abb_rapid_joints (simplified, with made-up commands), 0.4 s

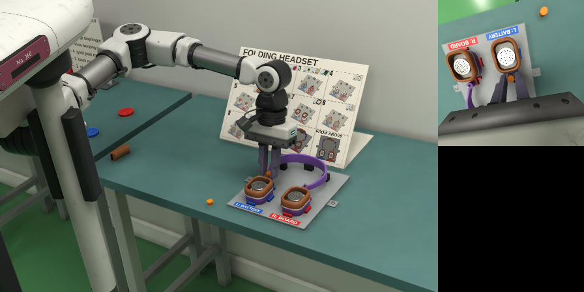R joints 7 97 96 100 73 84 -86, 481 -418 786, -18 7 -98, 33 95 1, 18. Torso joints 528. Base. Camera -683 -715 1546, 82 29 -49, 27 -96 -10
MoveAbsJ [7.5,97.0,96.3,100.1,73.0,83.6,-86.4], v10, fine, tool0;
g_MoveTo 17.5;
Set_torso [527.7];
Set_base [0.0,0.0,0.0];

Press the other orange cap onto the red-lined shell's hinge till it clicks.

MoveAbsJ [6.3,98.9,94.5,102.0,71.5,84.5,-87.5], v60, fine, tool0;
Set_base [0.0,-0.1,0.0];
